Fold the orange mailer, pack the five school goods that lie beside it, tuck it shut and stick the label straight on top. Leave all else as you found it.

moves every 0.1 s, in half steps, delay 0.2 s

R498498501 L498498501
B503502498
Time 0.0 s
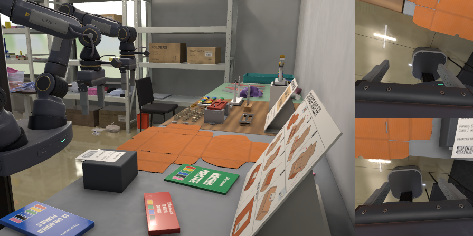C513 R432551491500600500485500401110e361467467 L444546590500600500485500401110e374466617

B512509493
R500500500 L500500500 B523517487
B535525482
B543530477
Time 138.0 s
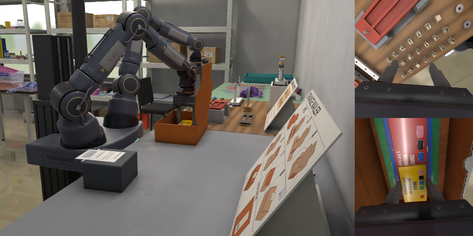C513 R510583570500600500403500526054e459482527 L523556651500600500411500454070e454467629

hold
hold
R497500499500500500513
hold
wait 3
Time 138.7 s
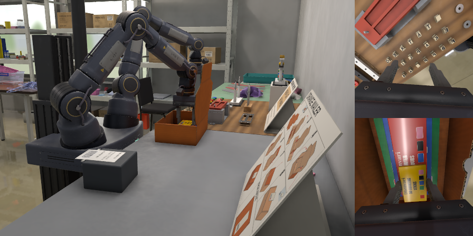C513 R509583569500600500403500526054e459481527 L523556651500600500411500454070e454467629

hold
R496474500
R490430502
R482404496499496498513
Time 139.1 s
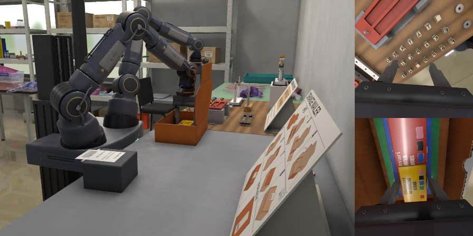C513 R509582569500600500403500526067e459481527 L523556651500600500411500454070e454467629

R477404483497488497500
R473434463495478498500
R474466448492470496500
R472488438490464497500e477478455
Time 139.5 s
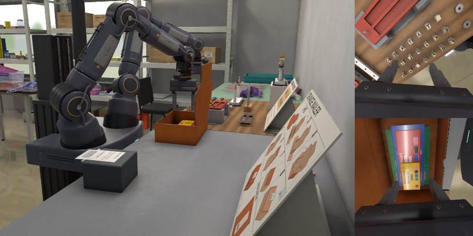C513 R506565567501600499402502521074e452475522 L523556651500600500411500454070e454467629

R474496435490462497500
R474496435492462496500
R472496438492464495500
R474496437492462495500
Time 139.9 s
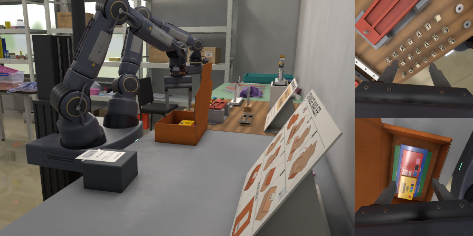C513 R501562555505600494400505494080e446470513 L523556651500600500411500454070e454467629

R474496437490462495500
R474494437490464497500
R472494438490464497500
R474496437492464495500
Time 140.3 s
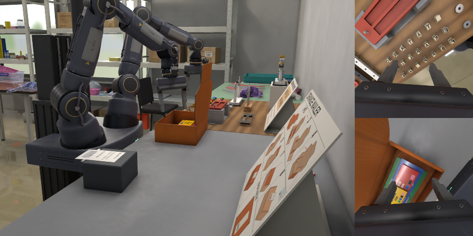C513 R496561542511599489406507467080e438466504 L523556651500600500411500454070e454467629

R474496437492462495500
R474494437492462495500
R474494437492464496500
R473496440492464496500
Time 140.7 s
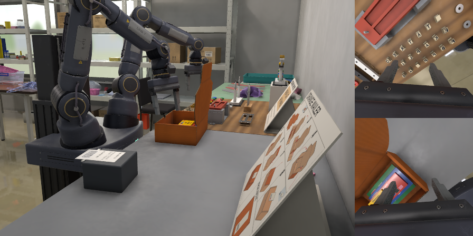C513 R490561529518598487419507442080e430463494 L523556651500600500411500454070e454467629

R472496438490462495500
R473496440490464495500
R474494437490464495500
R481496437492464495500
